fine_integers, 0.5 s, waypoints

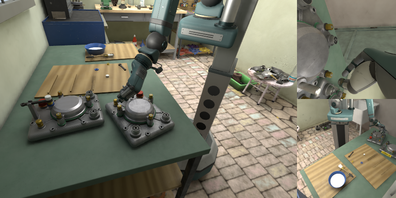R 168 595 918, 57 38 -73, -56 83 0, 0, tips 16 35 123, 16 57 124, 6 44 72. Base. Camera -133 946 1251, 38 -71 -59, -86 -50 6
16820,59495,91776,-7019,23061,2711,6,1560,3542,12261,1620,5745,12364,618,4351,7197,0,0,0

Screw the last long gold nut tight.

16776,59385,87926,-6917,23209,2700,1043,1501,2875,12403,1503,6491,12505,599,4361,7453,-1,0,0
